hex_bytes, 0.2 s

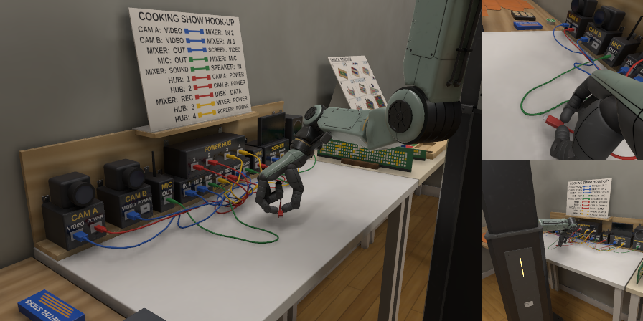R 93 395 908, 5 93 -36, -100 4 -4, 0, tips 22 42 128, 25 68 132, 8 54 76, -13 51 67. Base. Camera 426, 0 27 96, 100 1 0

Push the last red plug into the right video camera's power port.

9199437F177080D957FFF800800800800800800800800800800800800800800800
